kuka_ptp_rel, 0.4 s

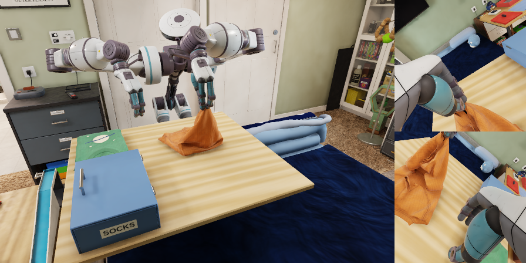R joints -3 104 57 121 88 -71 36, 651 -368 1015, -6 -1 -100, 99 14 -6, 62, tips 21 17 153, 30 99 154, 6 99 154. L joints 146 11 -92 78 67 -78 70, 889 -154 1083, 13 -1 -99, -99 1 -13, 0, tips 18 -51 153, 28 -63 155, 6 -64 154. Torso joints 268. Base. Camera 1661 -479 1407, -83 32 -46, 37 93 -2

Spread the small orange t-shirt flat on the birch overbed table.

L: PTP_REL {A1 -1.34, A2 -0.68, A3 -0.68, A4 -3.22, A5 -2.66, A6 1.34, A7 0.04}
